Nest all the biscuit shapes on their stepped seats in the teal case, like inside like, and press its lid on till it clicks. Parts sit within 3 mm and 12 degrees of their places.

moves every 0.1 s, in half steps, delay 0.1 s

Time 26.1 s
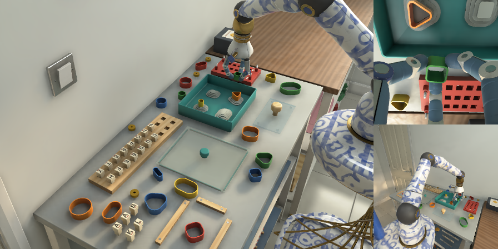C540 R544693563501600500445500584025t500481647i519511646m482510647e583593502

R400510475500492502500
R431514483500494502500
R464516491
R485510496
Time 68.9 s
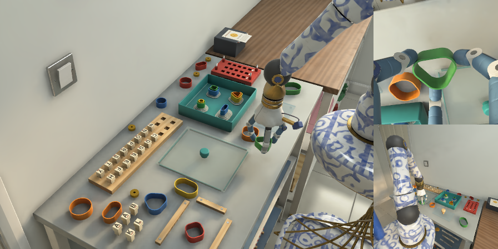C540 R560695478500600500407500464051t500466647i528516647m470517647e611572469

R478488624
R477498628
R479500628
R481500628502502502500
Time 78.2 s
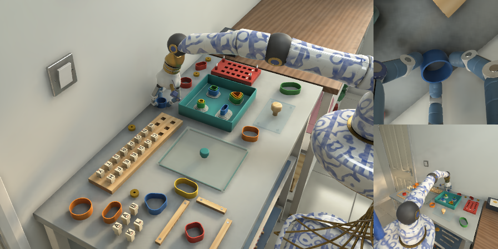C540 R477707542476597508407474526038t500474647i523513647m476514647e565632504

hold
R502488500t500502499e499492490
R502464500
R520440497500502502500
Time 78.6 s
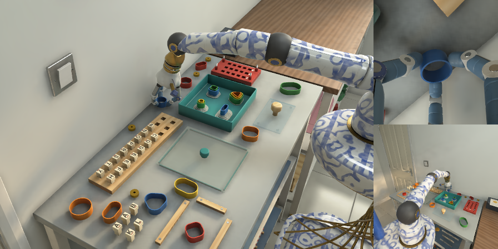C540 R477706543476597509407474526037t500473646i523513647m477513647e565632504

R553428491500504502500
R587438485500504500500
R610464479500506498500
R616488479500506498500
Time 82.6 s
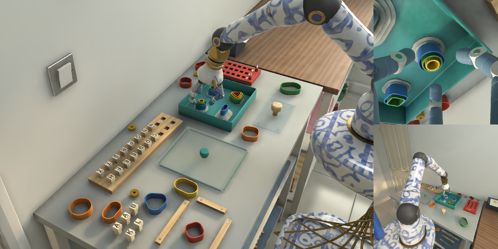C540 R513697533477597509408475531057t500463646i531518647m468518647e582592489

R494480392497492496500
R491492374497490496500e513492432
R491498368499488494500e509498430
R490500366499488492500e510502438
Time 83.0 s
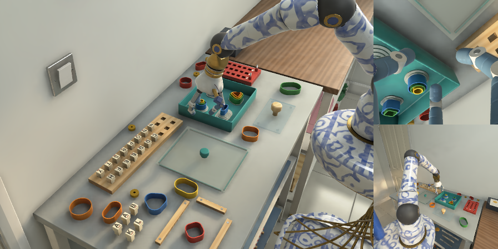C540 R511693505480598507405479524057t500463646i531518647m468518647e586588473

R491500368497486492500e509506442
R491500370497486492500
R491500368497486494500
R491500368497484494500
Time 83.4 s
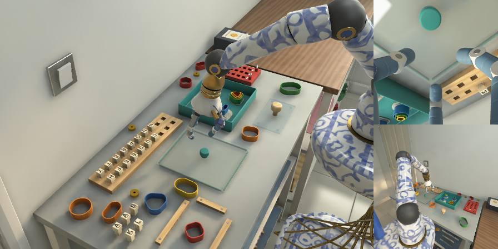C540 R510693480484599504403484515057t500463646i531519647m468519647e587590463

R493500370497484492500
R493500370497486492500
R493500368497486492500
R491500370497486494500e494542452
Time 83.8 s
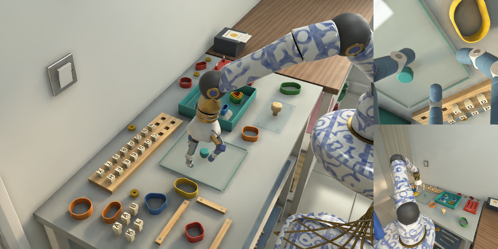C540 R508693451490599501401489505057t500463646i531519647m468519647e588594453

R491500370497486494500e492548453
R493500368497486494500
R493502368497488494500
R492514378497490496500
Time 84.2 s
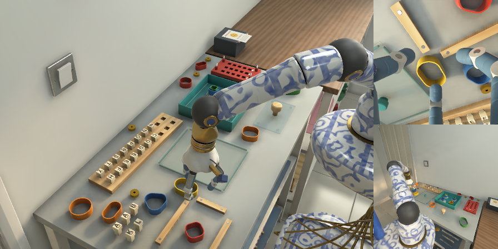C540 R506693423495600500400494494057t500463646i531519647m468519647e586605443

R494528390498490498500
R495536420498494498500
R497536460498496498500
R496528488
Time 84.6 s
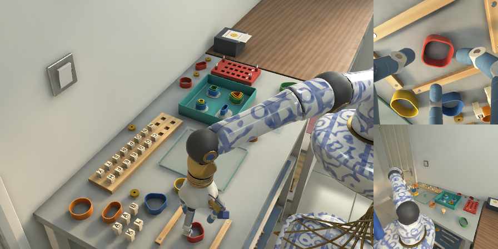C540 R505700402497600499401497489057t500463646i532519647m468519647e580625437

R498512498
R500502500
hold
hold
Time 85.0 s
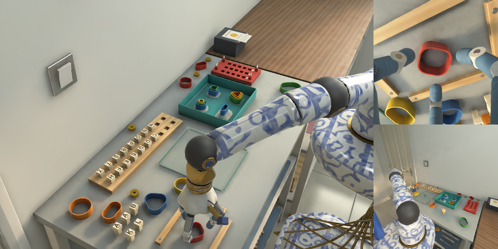C540 R505702401497600498401497488057t500463646i532519647m468519647e579626436

R498506502
R496516503
R498524502
R500526502
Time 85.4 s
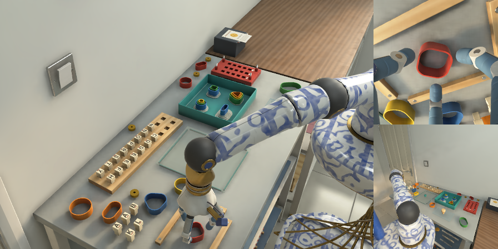C540 R505704402497600498401497488057t500463646i532519647m468519647e579627437

R500520502
R500514500
hold
hold
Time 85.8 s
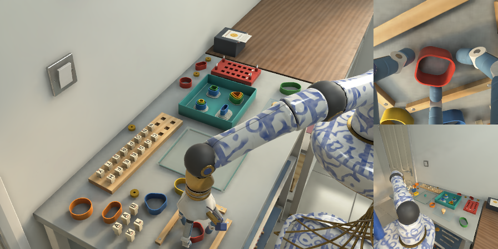C540 R505708402497600498401497488057t500463646i532519647m468519647e579629436

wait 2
Rt500502501i497498500m503498500
Rt500504501i495497500m505497500
hold
Rt500505500i495497500m505497500
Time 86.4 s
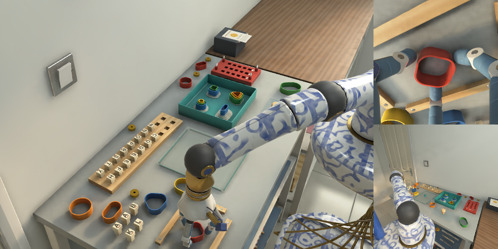C540 R505708402497600498401497488051t500466647i528517647m472517647e579629436

Rt500506500i495497500m505497500
Rt500502499i498499499m502499499
Rt500504499i495497498m505497498
hold
R500496502t500504499
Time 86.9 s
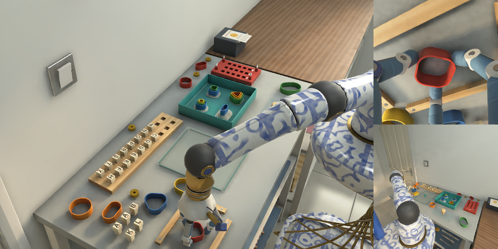C540 R505708402497600498401497488046t500468647i526515647m474516647e579629436

R501472504500504500500
R502446512500510500500
R506432546500522500500
R509432584500534500500e530408516
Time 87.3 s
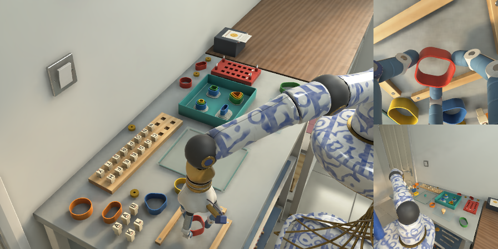C540 R505701404497600498400497494046t500468647i526515647m474515647e580625437

R513452611500542500500e531412522
R515480627500548500500e526426529
R516494635500556500500e518442530
R516498635502560500500
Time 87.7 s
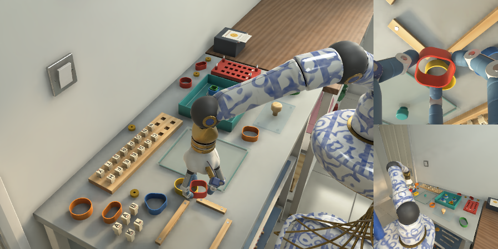C540 R508693429496600499404497527046t500468647i526515647m474515647e586606442

R518498633502562498500
R518500635502564498500
R516500635502568500500
R516498633502570500500
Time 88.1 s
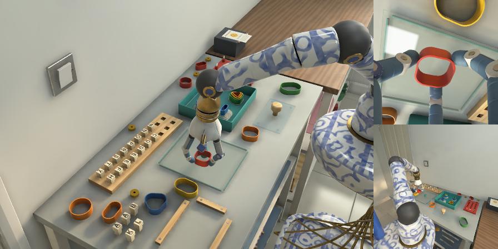C540 R512693458497600500427497568046t500468647i526515647m474515647e588597449

R518498633500570500500e490494530
R518500635500570500500
R518500633502570500500
R516500633502568500500
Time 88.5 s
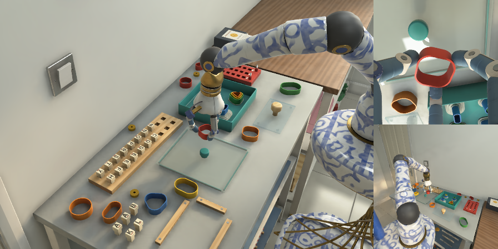C540 R516693487498600502473498596046t500468647i526515647m474515647e585595457

R516500633502566500500
R518500633500564500500e470520546
R518498633500562500500
R518498633502558500500
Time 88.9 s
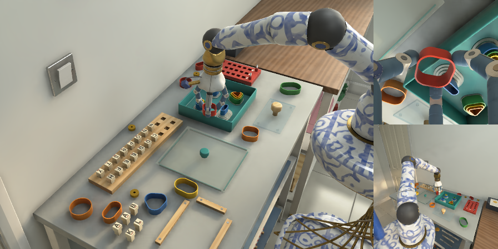C540 R519693516499600503523498597046t500468647i526515647m474516647e579598467

R518500633502554500500
R517502631500548500500
R516504623502540500500
R514506607502532502500e481534567
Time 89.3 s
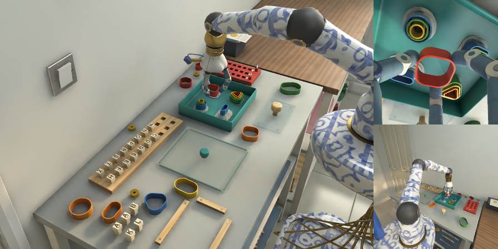C540 R523693545501600503558497581046t500468647i526515647m474516647e573604483

R510512573502520502500e486530546
R505516542500510500500
R502510516
R501504504502502502500
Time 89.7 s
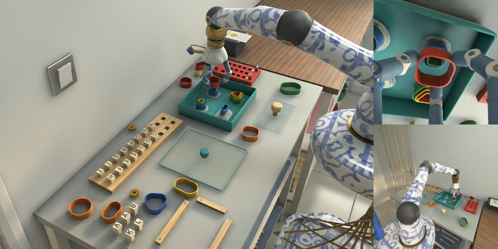C540 R525695559502600503569497572046t500468647i526515647m474516647e570611494

R500500498502500502500
hold
R502500500
R504506499498500500500
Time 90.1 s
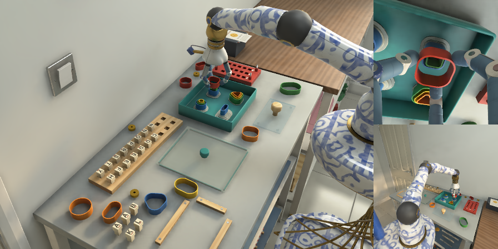C540 R525696559501600503569497572046t500468647i526515647m474516647e570611494

R504514499
R504528501498500498500
R502536500
R500534500
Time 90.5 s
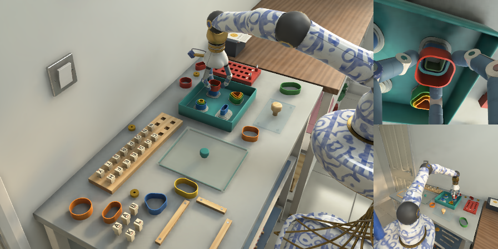C540 R526700559502600502569497572046t500468647i526515647m474516647e570612495

R500526500
R500516500
R500508500
R500504500
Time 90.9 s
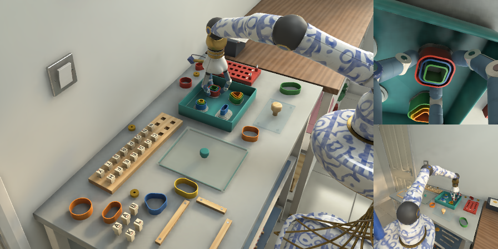C540 R526705559502600502569497572046t500468647i526515647m474515647e568615496

R500504500
hold
hold
R500500500
hold
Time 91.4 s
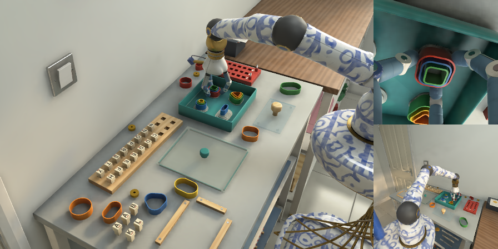C540 R525706559502600502569497572046t500468647i526515647m474516647e568615496

Rt500503499i497498499m504498499
Rt500501500i499499500m501499500
Rt500499500i501500500m499500500
Rt500499500i501501500m499501500
Rt500498500i502501500m498501500
Rt500497500i502501500m498501500
Rt500495500i505503500m495503500
Rt500492500i508504500m492504500
hold
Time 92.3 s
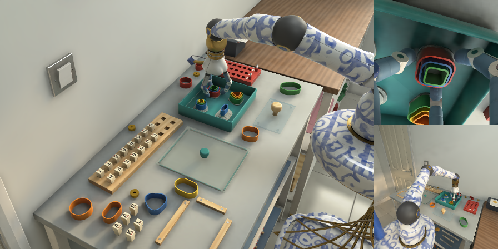C540 R525706559502600502569497572056t500463647i531518647m469518647e568615496

hold
hold
hold
R500496500
R500478500
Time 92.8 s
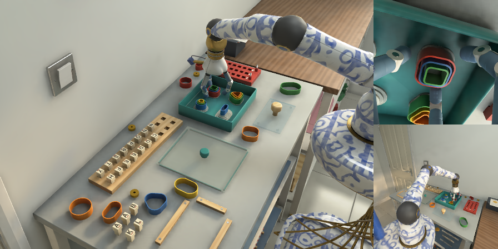C540 R525706559502600502569497572067t500458647i536521647m464521647e568615496

R502458498
R510450481500488500500
R519456461500472500500
R528470440500456500500e525446448
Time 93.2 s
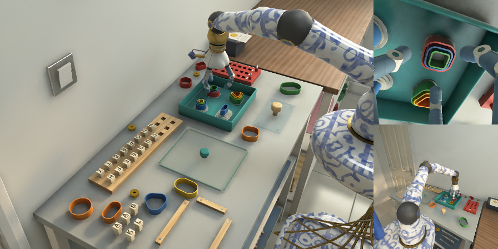C540 R527698556501600502564497577067t500458647i536521647m464521647e570610494

R534484425498442498500e531444443
R536492423498436498500e536446451
R535498429498434498500
R532500433500434498500
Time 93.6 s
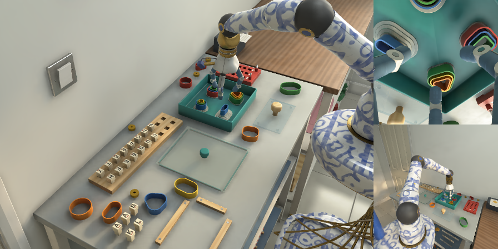C540 R534695541500600502526498597067t500458647i536521647m464521647e577598482

R530500436500434498500
R530500436498434498500
R530498436498434498500
R530498436500436498500
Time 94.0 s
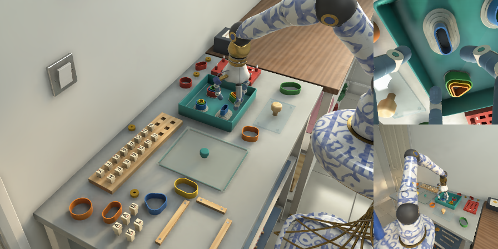C540 R542695524499600501469499595067t500458647i536521647m464521647e589585476

R532500433500436498500
R533502429498434498500
R533506427498436498500
R533516429498444498500
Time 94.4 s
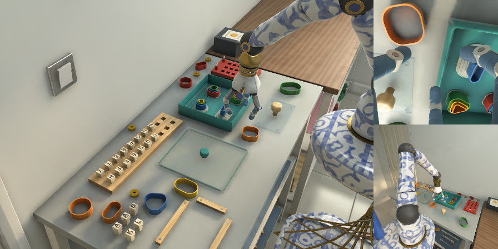C540 R548695511499600501432499573067t500458647i536521647m464521647e596580475

R530526436500452498500
R519530459500468498500e500502488
R508528481498484498500
R501516496
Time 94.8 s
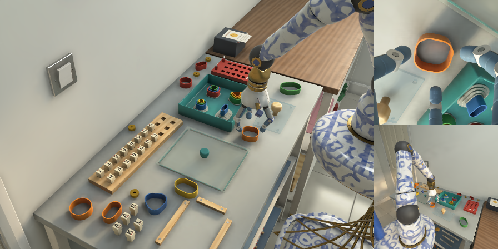C540 R553700500500600500413500549067t500458647i536521647m464521647e601577472

R500504502
R500500500500500500500
hold
R500500500
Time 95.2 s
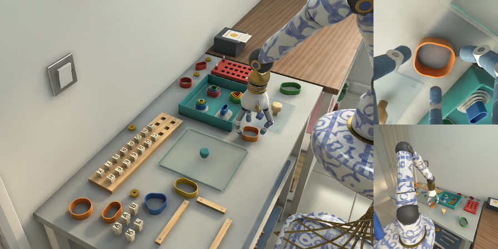C540 R553702499500600500412500547067t500458647i536521647m464521647e599578472

R502506500
R504516499
R502524500
R500526500
